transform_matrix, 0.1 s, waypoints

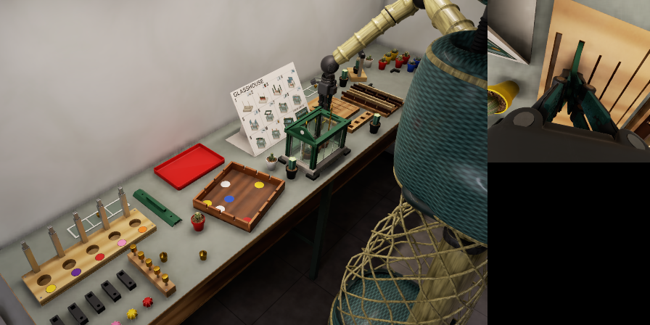R 738 -306 44, 0 0 -100, 4 -100 0, 7. Base. Camera -306 1243 1134, 57 -54 -62, -69 -72 0
matrix: 0.999 0.039 0.003 0.738 0.039 -0.999 -0.004 -0.306 0.002 0.004 -1.000 0.044; gripper: 0.007
base: 0.000 0.000 0.000

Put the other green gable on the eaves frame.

matrix: 0.999 0.039 0.012 0.738 0.039 -0.999 -0.006 -0.306 0.012 0.006 -1.000 0.059; gripper: 0.000
base: 0.000 0.000 0.001
